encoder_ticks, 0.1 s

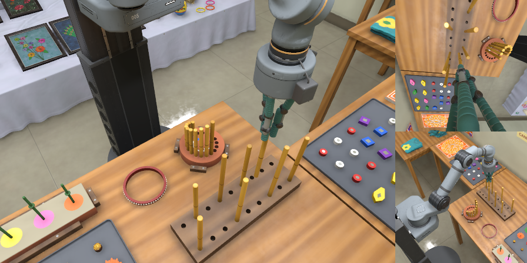R joints 22 -25 48 73 -19 68 31, 664 -28 260, 2 -1 -100, -71 -70 -1, 11. Torso joints 863. Base. Camera 879 -428 752, -49 44 -75, 67 74 -1
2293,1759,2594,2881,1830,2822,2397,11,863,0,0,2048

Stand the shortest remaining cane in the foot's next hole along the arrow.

2335,1667,2529,3050,1870,2701,2485,7,863,0,0,2048
